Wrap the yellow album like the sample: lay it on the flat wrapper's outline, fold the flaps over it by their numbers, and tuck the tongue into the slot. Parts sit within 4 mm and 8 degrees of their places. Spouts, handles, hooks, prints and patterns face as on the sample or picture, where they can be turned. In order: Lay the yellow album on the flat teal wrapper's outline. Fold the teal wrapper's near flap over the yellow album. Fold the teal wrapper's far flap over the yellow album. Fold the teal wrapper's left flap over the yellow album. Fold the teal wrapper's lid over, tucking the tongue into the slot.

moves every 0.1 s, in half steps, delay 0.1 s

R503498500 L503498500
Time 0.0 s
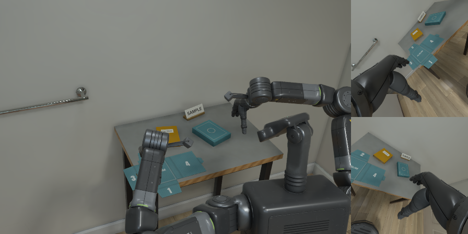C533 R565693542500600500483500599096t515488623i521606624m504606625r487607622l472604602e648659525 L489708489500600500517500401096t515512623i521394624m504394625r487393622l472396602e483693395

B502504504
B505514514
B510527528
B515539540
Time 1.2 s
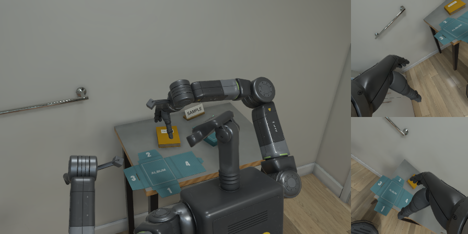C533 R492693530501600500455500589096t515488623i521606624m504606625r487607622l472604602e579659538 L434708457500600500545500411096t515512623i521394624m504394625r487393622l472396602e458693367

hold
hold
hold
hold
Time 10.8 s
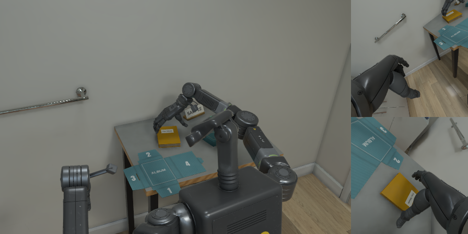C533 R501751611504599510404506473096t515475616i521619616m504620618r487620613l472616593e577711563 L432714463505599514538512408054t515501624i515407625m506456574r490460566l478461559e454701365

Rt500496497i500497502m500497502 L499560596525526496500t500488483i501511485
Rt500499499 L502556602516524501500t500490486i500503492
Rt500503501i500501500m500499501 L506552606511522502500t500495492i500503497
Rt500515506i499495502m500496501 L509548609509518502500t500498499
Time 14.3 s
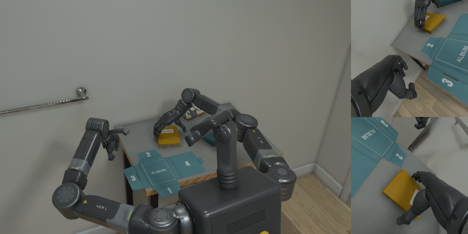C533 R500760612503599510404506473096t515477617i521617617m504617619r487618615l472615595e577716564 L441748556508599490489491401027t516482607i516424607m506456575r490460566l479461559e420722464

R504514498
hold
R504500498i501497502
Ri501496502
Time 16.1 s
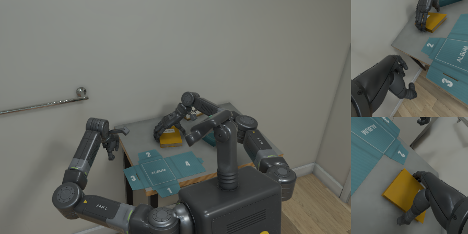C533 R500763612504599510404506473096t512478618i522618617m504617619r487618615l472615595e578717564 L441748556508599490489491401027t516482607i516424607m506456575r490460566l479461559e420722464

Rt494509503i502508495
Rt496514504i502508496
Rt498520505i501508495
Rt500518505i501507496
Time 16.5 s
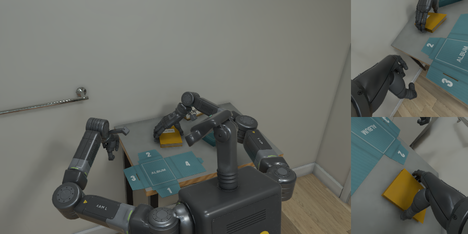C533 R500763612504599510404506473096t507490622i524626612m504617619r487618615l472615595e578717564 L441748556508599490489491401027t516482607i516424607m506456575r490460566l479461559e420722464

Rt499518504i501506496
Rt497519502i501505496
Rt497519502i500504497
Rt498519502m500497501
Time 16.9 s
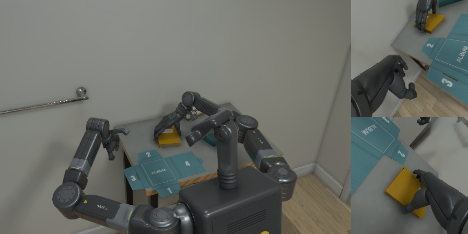C533 R501763612504599510404506473096t505503625i525634607m504620618r487619614l472615595e578717564 L442748556508599490489491401027t516482607i516424607m506456575r490460566l479461559e420722464

Rt500516501m500495501r500498501
Rt501514501i500501499m500492502r500496502
Ri500502498
R500492497
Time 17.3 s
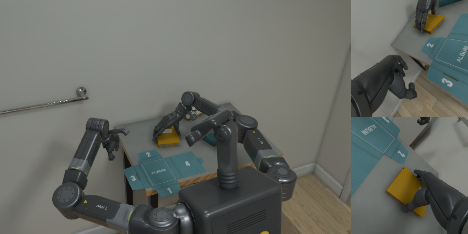C533 R501763612504599510404507473096t505505625i525636606m503622617r487620614l472615595e578717564 L441748556508599490489491401027t516482607i516424607m506456575r490460566l479461559e420722464

R500474497
R499454480499498501500
R495438444500494503500
R490444407501490501500
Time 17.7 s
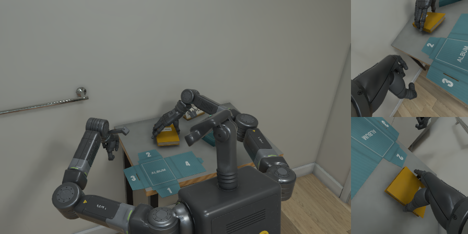C533 R499757607503599510404506471096t506506626i525636605m503622618r487620614l472615595e580714565 L441748556508599490489491401027t516482607i516424607m506456575r490460566l479461559e420722464

R488462386500488500500e547482505
R485482380499486501500e536488503
R484494378499486501500e527494503
R484500375499486501500e517500502
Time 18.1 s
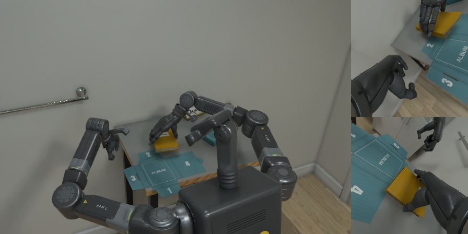C533 R497752587502599511407506464096t506506626i525636605m503622617r487620614l472615595e588711565 L441748556508599490489491401027t516482607i516424607m506456575r490460566l479461559e420722464

R486506373500486500500e507502501
R485512380499486501500e497502500
R488518394499488501500
R491522418499492501500
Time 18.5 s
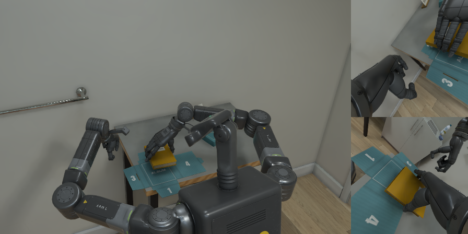C533 R494755562501599511411506455096t506506626i525636605m503622617r487620614l472615595e590711566 L441748556508599490489491401027t516482607i516424607m506456575r490460566l479461559e420722464

R495522444499494501500
R497520465
R499510483500498500500
R501502493500498500500
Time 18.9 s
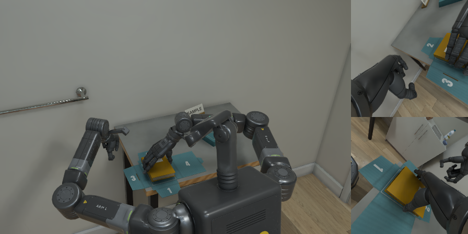C533 R492760552501599510413506452096t506506626i525636605m503622617r487620614l472615595e589713566 L441748556508599490489491401027t516482607i516424607m506456575r490460566l479461559e420722464

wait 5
R503496500
hold
hold
hold
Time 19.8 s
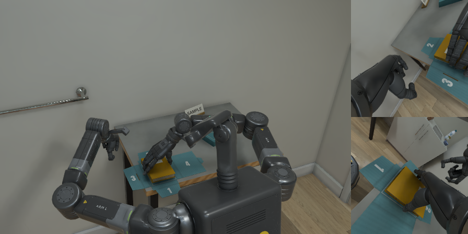C533 R492760552501599510413506451096t506506626i525636605m503622617r487620614l472615595e589713566 L441748556508599490489491401027t516482607i516424607m506456575r490460566l479461559e420722464

R504496498
R506500500
R507504498
R506508500
R504506498
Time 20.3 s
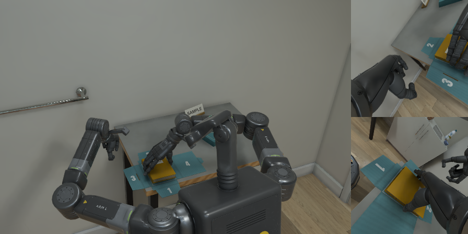C533 R493761552501599510413506451096t506506626i525636605m503622617r487620614l472615595e589714566 L441748556508599490489491401027t516482607i516424607m506456575r490460566l479461559e420722464

R503504500
hold
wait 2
R501498499t500506500m500496501r500498501
Rt500499500i500501500m500500501r500500501
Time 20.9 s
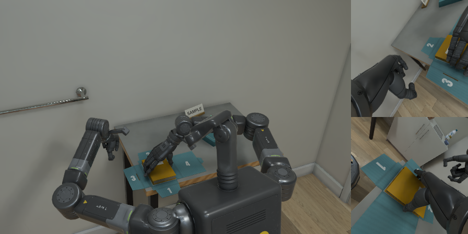C533 R493762552501599510413506451096t506506626i525636605m503622617r487620614l472615595e590715566 L441748556508599490489491401027t516482607i516424607m506456575r490460566l479461559e420722464

Ri500501499m500501499r500501499l500501499
Rt498498499i500502498m500502498r500502498l500502498
Rt501497499m500502497r500503497l500503497
Rt500496499i500502498m500503497r500503497l499504496
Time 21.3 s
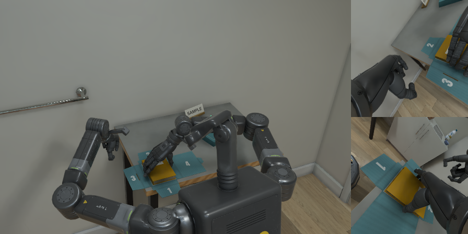C533 R493762552501599510413506451096t506504626i525638604m503623617r487621613l472615595e590715566 L441748556508599490489491401027t516482607i516424607m506456575r490460566l479461559e420722464

Rt503479493i498501497m500505495r500507494l499505495
Rt504475491i497494503m501502497r501504497
Rt505475491i497493505m501500499r501502499l499504496
Rt506483493i498489507l499504496
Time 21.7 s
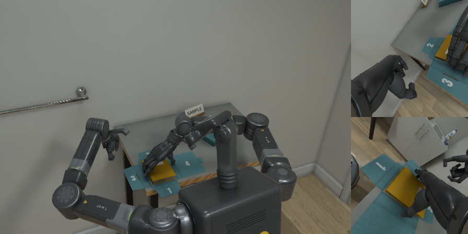C533 R493762552501599510413506451096t509488620i523638603m503627612r487627608l472617592e590715566 L441748556508599490489491401027t516482607i516424607m506456575r490460566l479461559e420722464

Rt504490495i499492505
Rt503494496r500499500
Ri500497501
Rt501498498
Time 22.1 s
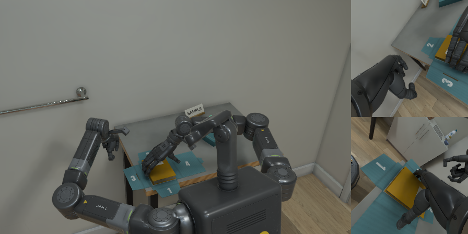C533 R493762552501599510413506451096t515470612i521626611m504626613r488626609l471621588e590715566 L441748556508599490489491401027t516482607i516424607m506456575r490460566l479461559e420722464

Ri500499500
hold
R501498499
R498496496
R494492495
R493486493
R494474495
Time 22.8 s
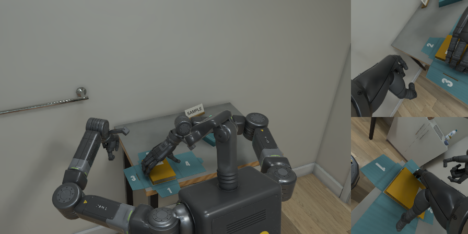C533 R492762551501599510413506451096t515468611i521625611m504626613r488626609l471621588e588714566 L441748556508599490489491401027t516482607i516424607m506456575r490460566l479461559e420722464

R500462497
R501452499e497474497
R503452500e497472497
R501458499
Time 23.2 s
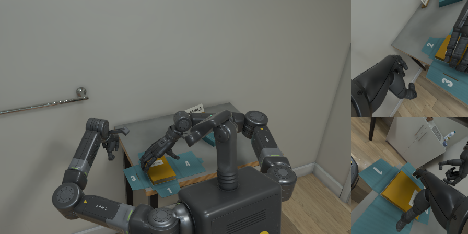C533 R491754551501599510413506451096t515468611i521625611m504626613r488626609l471621588e588709565 L441748556508599490489491401027t516482607i516424607m506456575r490460566l479461559e420722464

R503476497
R501488499
hold
R503496500
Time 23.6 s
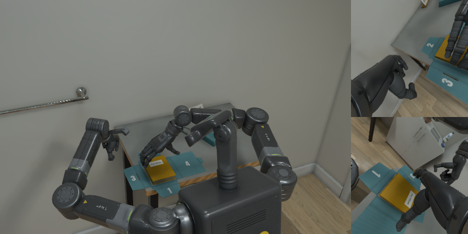C533 R491750551501599510413506451096t515468611i521625611m504626613r488626609l471621588e587708565 L441748556508599490489491401027t516482607i516424607m506456575r490460566l479461559e420722464

hold
hold
hold
Rt500502502i499497503m500492503r500498501
Rt501507506i497491507m500462504r499480506l500493506
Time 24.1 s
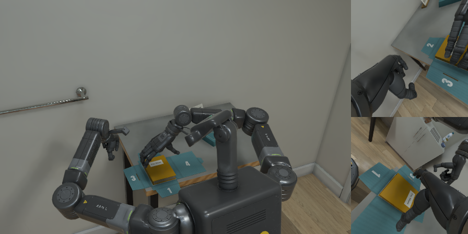C533 R491750551501599510413506451096t515468611i521625611m504626613r488626609l471621588e588708565 L441748556508599490489491401027t516482607i516424607m506456575r490460566l479461559e420722464

Rt501513509i495487510m501431486r500435498l503458518
Rt499516510i495486509m502431467r502422473l507426501
Rt499513507i497487507m501456464r503439455l508428468
Rt500508504m501483473l506458457
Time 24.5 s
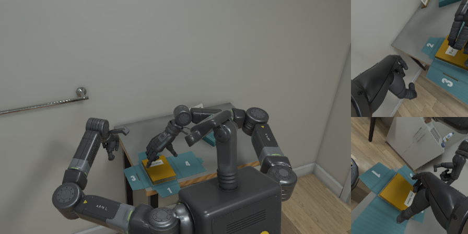C533 R491750551501599510413506451080t515484622i516610622m505548588r489546588l477549592e588708565 L441748556508599490489491401027t516482607i516424607m506456575r490460566l479461559e420722464

Rt500503501l502489470
Rm500498493l500500489
R501500499r500500498l500500496
Rr500500498l500501497 L501500499
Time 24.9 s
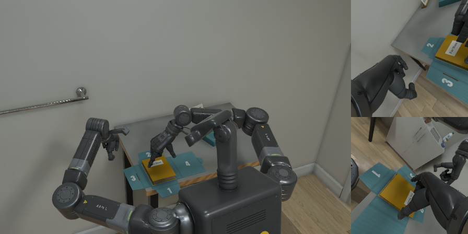C533 R491750551501599510413506451072t515487623i516605624m506544575r490540570l479539562e588708565 L441748556508599490489491401027t516482607i516424607m506456575r490460566l479461559e420722464

Rr500500498l500500498e498496496 Le504492498
R503500500r500500498e500490492 L503500500e507484495
Rr500500498e499486489 Le510478495
Rr500500498e499486489 L504504498e510480495
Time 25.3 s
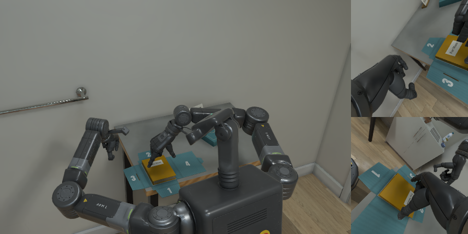C533 R491750551501599511413506451072t515487623i516605624m506543574r490540568l478539559e588706564 L441748556508599490489491401027t516482607i516424607m506456575r490460566l479461559e421719463

Re498482487 Le511476494
Re498478485 Le514474494
Re499476483 Le517470494
Re498476482 Le517470494
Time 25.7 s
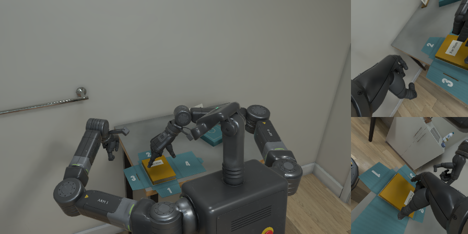C533 R491750551501599510413506451072t515487623i516605624m506543574r490540567l478539559e588703562 L441749556508599490489491401027t516482607i516424607m506456575r490460566l479461559e423715461

Re496476483 L501500499e515470495
Re496478483 L501498499e515470495
R501500499e495478485 Le514472497
Re497480486 Le514474497
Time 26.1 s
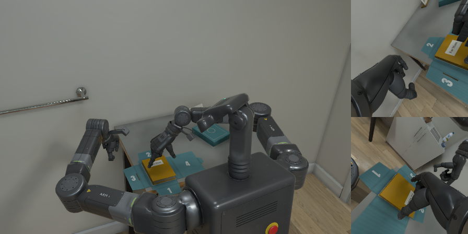C533 R491751551501599510413506451072t515487623i516605624m506543574r490540567l478539559e588698558 L441749556508599490489491401027t516482607i516424607m506456575r490460566l479461559e426709460

R503498497e497482489 Le513478498
R503496500e497484489 L501496499e511480499
R503496500e497488492 L503494500e508484500
R503494500e497492494 Le506490500
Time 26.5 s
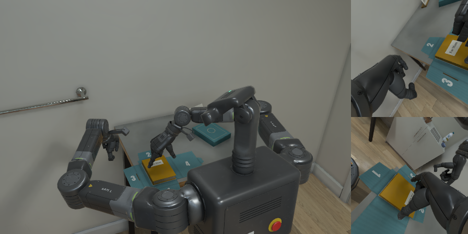C533 R491750551501599510413506451072t515487623i516605624m506543574r490540567l478539559e587693555 L441748556508599490489491401027t516482607i516424607m506456575r490460566l479461559e429703459

hold
R501496499
hold
hold
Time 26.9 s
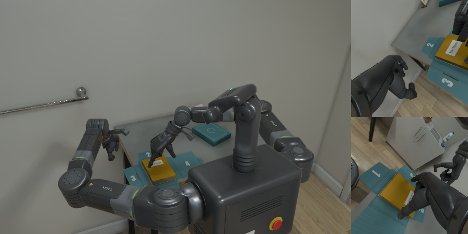C533 R491750551501599510413506451072t515487623i516605624m506543574r490540567l478539559e587693555 L441749556508599490489491401027t516482607i516424607m506456575r490460566l479461559e429703459

hold
L503496497
R503496497t500507502i499497501 L506496497
R504496493499506501500t500512502i499492502 L518498498499502499500
R506496487499514501500t500515501i500489501 L537498498497504497500
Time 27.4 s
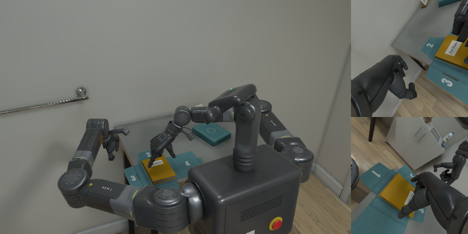C533 R491750551501599510413506451068t515490624i515604624m506543574r490540567l478539559e587692555 L442748556508599490489491401027t516482607i516424607m506456575r490460566l479461559e429702459

R509498481499526501500i500488500 L564498498494506497500
R513498474497534503500i500489495 L581500498491508498500
R514500470496538504500t500502499i500488488 L586502497491508498500
R514500470496538504500t500499497i501488483 L579504499493508496500
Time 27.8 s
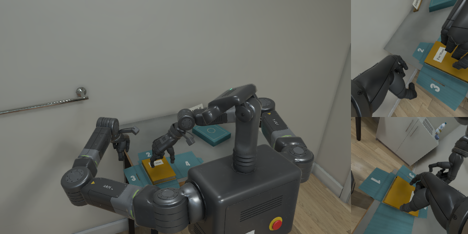C533 R493750546501600508405504469046t515505626i515588623m506543574r490540567l478539559e591690556 L454749555509598485484487402027t516482607i516424607m506456575r490460566l479461559e430703462

R511500470496538504500t500504494i501491487e513480501 L572506498493508496500e517500526
R510502468496538504500t501510487i501498493 L565508497493506496500
R511502470496538504500t500511483i500498498 L558508499494506497500
R513504468496538504500t500509488 L551510498494504497500
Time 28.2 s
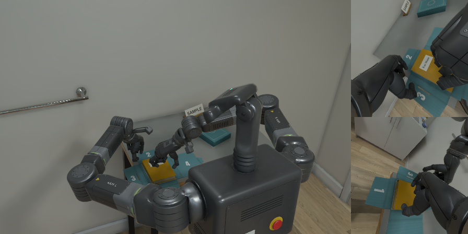C533 R495751540500600506400500498032t516513613i516577608m506543574r490540567l478539559e594687556 L470751555511597479479482404027t516482607i516424607m506456575r490460566l479461559e434704468

R513504468499538504500t499501503i500495499r500500499 L544510499496504499500
R510504468499538504500t500497503i500499500 L534512498497504497500
R508508467499538504500t500500498i500499500 L527514497
R508510467499538504500t501507493i501496499m501500498r500500498l501501499e486524498 L518514498
